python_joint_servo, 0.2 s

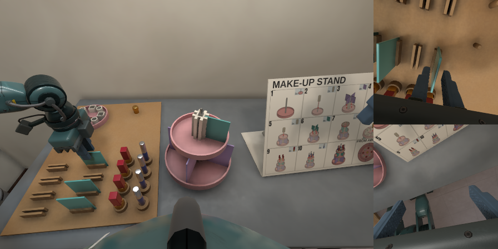R joints 137 80 -102 121 -64 115 -125, 302 -351 320, -1 -1 -100, -16 -99 1, 110. L joints 109 63 -121 115 -89 74 -36, 405 294 91, 1 0 -100, 100 9 1, 21. Torso joints 317. Base. Camera 111 0 497, 71 0 -70, 0 -100 0
right.servo_j([2.396, 1.388, -1.781, 2.108, -1.111, 2.013, -2.180])
right.gripper.move(0.110)
left.servo_j([1.901, 1.104, -2.115, 2.005, -1.546, 1.284, -0.622])
left.gripper.move(0.021)
torso.move(0.317)
base.move(0.000, 0.000, 0.000)

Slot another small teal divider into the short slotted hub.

left.servo_j([1.863, 1.097, -2.125, 1.997, -1.578, 1.247, -0.615])
